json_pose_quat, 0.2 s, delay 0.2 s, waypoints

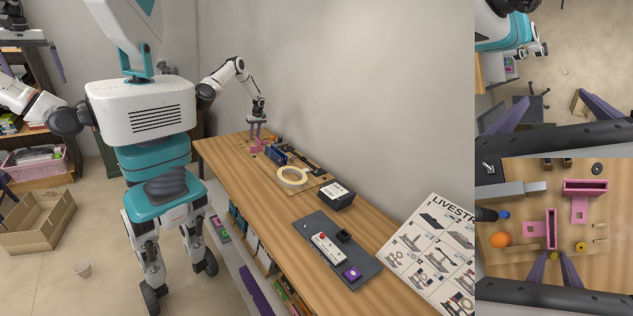R 197 -711 24, 0 0 -100, 39 92 0, 33. L 339 282 472, 0 0 -100, 0 100 0, 128. Base. Camera -742 197 720, 64 -53 -56, -60 -80 6
{"right": {"position": [0.197, -0.711, 0.024], "rotation": [0.002, 0.198, 0.980, 0.001], "gripper": 0.033}, "left": {"position": [0.339, 0.282, 0.472], "rotation": [0.000, 0.000, 1.000, 0.000], "gripper": 0.128}, "base": [0.000, 0.000, 0.000]}

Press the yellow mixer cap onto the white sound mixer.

{"right": {"position": [0.197, -0.710, 0.025], "rotation": [-0.003, 0.199, 0.980, 0.000], "gripper": 0.009}, "left": {"position": [0.338, 0.282, 0.472]}}
